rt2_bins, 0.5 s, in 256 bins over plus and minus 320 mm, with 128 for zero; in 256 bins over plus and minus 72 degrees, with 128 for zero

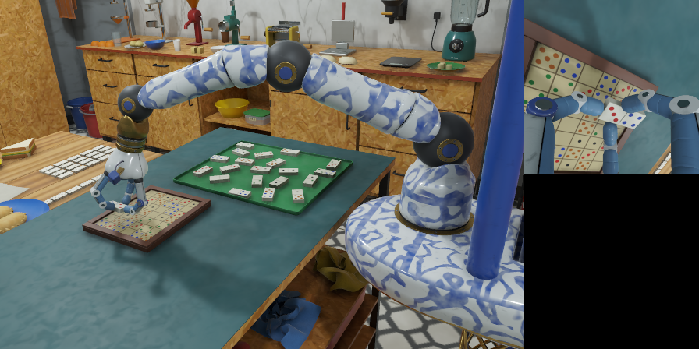R 670 318 54, 20 21 -96, 98 -1 20, 26, tips 0 -19 131, 20 10 132, -20 10 132. Base. Camera -110 892 546, 51 -75 -42, -84 -54 -5

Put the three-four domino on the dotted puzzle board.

0 135 132 125 128 127 130 234 128 128 128 128 128 128 128 128 128 128 128 128
